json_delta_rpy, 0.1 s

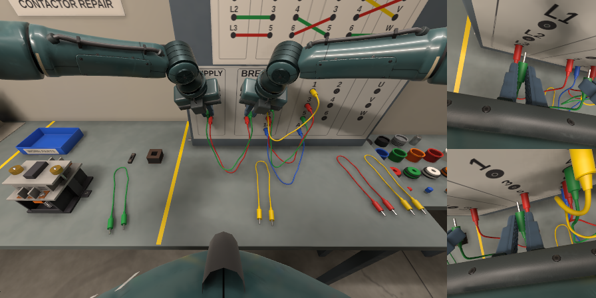R 585 -83 193, 50 18 -84, 0 -98 -21, 12. L 586 48 193, 51 -17 -84, -1 -98 19, 12. Base. Head 0 44. Camera 111 0 494, 72 0 -69, 0 -100 0

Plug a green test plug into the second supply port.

{"right": {"position": {"x": 4.3, "y": 0.4, "z": 0.2}, "grip": 0.00}, "left": {"position": {"x": 4.3, "y": -1.0, "z": 0.1}, "rotation": {"roll": 0.0, "pitch": 0.2, "yaw": 0.1}, "grip": 0.00}}
